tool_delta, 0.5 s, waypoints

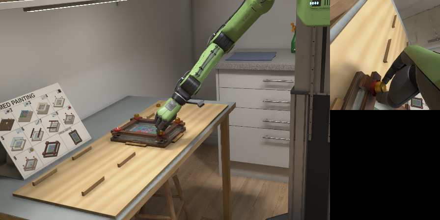R -58 568 1523, -41 86 31, -60 0 -80, 8, tips 15 30 124, 15 63 125, 7 44 66, -10 41 58. Base. Camera 648, -2 30 95, 100 7 0

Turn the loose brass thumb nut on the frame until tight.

R499500500517509530492t502519494i503481493m500500496r500501499 B500500500
